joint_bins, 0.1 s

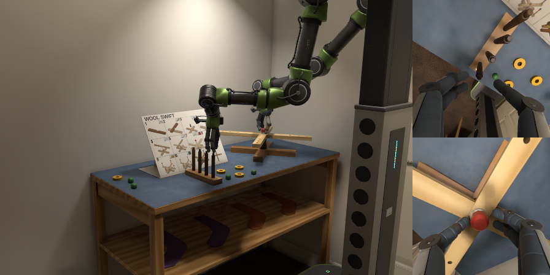R joints -11 34 42 18 -106 31, 589 -96 939, 9 -4 -100, 94 -34 10, 39, tips 0 -29 145, 12 27 146, -12 28 146. L joints 46 2 91 39 -102 80, 390 444 959, 0 0 -100, 51 -86 0, 43, tips 0 31 146, 12 -30 147, -12 -30 146. Torso joints 838. Base. Camera -816 1487 1351, 75 -62 -21, -64 -77 0

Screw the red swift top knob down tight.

124 127 130 104 127 87 81 128 128 128 128 128 128 128 128 128 128 128 128 128 128 128 88 128 128 128 128 128 128 128 128 128 128 128 128 128
